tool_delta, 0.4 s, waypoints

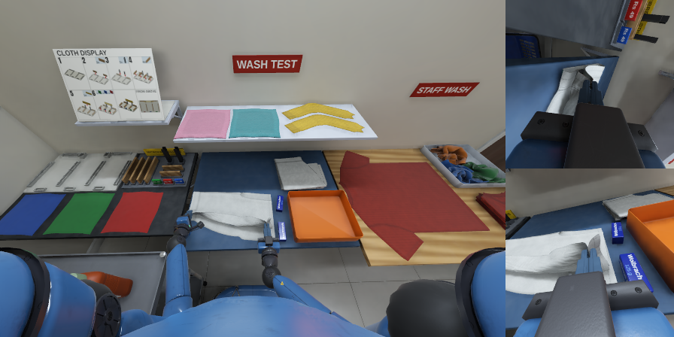R 68 823 315, -2 25 97, 100 0 2, 4. L -341 850 400, -11 50 86, -6 -87 49, 3. Base. Head 0 50. Camera 1688, 0 77 64, 100 0 0

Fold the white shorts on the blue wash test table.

R553500527500497500499 L498539505508498501497 B500500500
